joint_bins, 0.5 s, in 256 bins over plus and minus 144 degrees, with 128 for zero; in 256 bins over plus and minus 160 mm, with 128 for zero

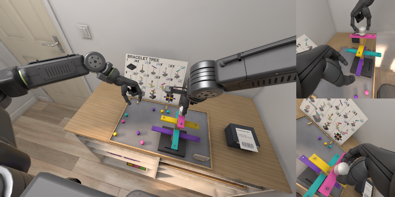R joints 134 19 -128 122 87 -54 98, 435 -37 309, -18 -1 -98, 98 1 -18, 31, tips 12 17 105, 21 60 106, 4 60 105, -8 36 47, -18 35 43. L joints 89 67 -92 111 123 -53 -8, 435 162 299, -38 -32 -87, -64 77 -1, 17, tips 13 -19 105, 13 -61 106, 5 -36 62, -8 -34 56, -18 -33 50. Torso joints 805. Base. Camera 131 22 674, 65 17 -74, 26 -97 0

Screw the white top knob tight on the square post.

119 138 134 123 143 136 64 125 129 126 128 128 131 128 128 132 128 128 127 131 128 127 132 128 128 128 128 128 128 128 55 128 128 128 128 128 128 128 128 128 128 128 128 128 128 128 128 128 128 128
